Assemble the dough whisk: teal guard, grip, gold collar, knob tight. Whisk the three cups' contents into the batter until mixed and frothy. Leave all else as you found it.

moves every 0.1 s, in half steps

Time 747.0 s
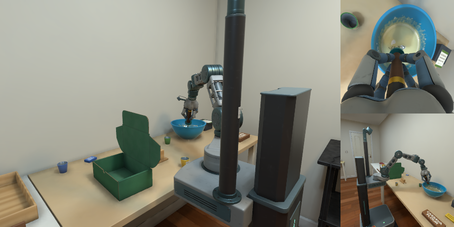C511 R536578615496593537591488540020t500478656i521500657m500517657r482500657e559501529

R573504509500514467500i465499476m501467477r535499475
R555516556517512475500i465499476m501467477r535499475
R519520580527504492500i465499476m501467477r535499475
R477516579526494510500i465498476r535498475
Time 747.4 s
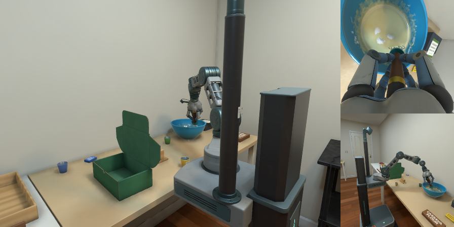C511 R544581626509587548591473532020t500478656i521500657m500517657r482500657e556504532

R438508544515488522500i465498476r535498475
R420498495500484530500i465498476m501467478r535498476
R438488449483486525500t500520489i465498476m501467478r535498476
R479476416468494511500i465498476r535498475e509458443
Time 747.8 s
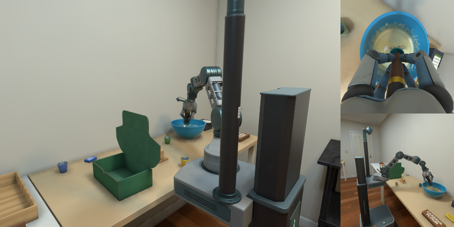C511 R531580622490589544591489541020t500478656i521500657m500517657r482500657e558503531

R523472418467502492500i465498476r535498475
R558474445476510476500i465498476m501467478r535498476
R568490491494512471500i465498476m501467478r535498476
R559514543513512474500i465498476m501467478r535498476
